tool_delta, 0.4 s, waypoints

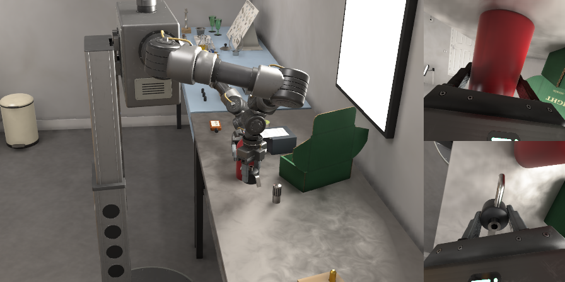R 147 932 1656, 0 100 0, 67 0 74, 53. L 147 938 1805, 3 26 -97, 100 0 3, 87. Base. Camera 1026, 0 43 90, 100 -1 0

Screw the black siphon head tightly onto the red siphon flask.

R519521387501500444484 L501500499500500500484 B500500500
